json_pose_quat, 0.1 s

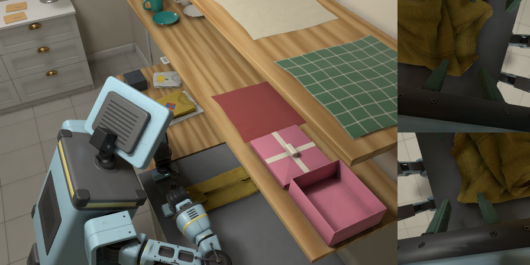R 332 -68 49, 0 31 -95, 100 1 0, 48. L 351 52 49, 0 -31 -95, -100 0 0, 54. Base. Camera 83 -955 1449, 27 65 -71, 91 -40 -2
{"right": {"position": [0.332, -0.068, 0.049], "rotation": [0.112, -0.696, -0.701, -0.113], "gripper": 0.048}, "left": {"position": [0.351, 0.052, 0.049], "rotation": [0.113, 0.700, -0.697, 0.111], "gripper": 0.054}, "base": [0.000, 0.000, 0.000]}

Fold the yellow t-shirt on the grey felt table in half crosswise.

{"right": {"position": [0.332, -0.068, 0.047]}, "left": {"position": [0.351, 0.052, 0.047]}}
